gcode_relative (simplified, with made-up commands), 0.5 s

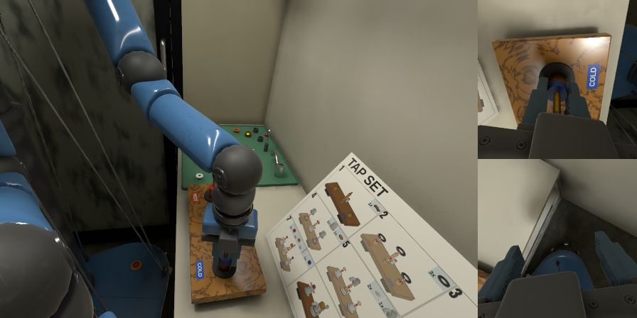R 344 -463 132, 18 -16 -97, -68 -73 0, 94. L 462 -219 76, 0 0 -100, -100 7 0, 25. Base. Camera 433 -507 511, 8 83 -56, 99 -2 11

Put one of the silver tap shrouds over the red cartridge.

T2 G91 G1 X0.0 Y0.0 Z0.0 A0.0 B0.0 C0.0 S38.1
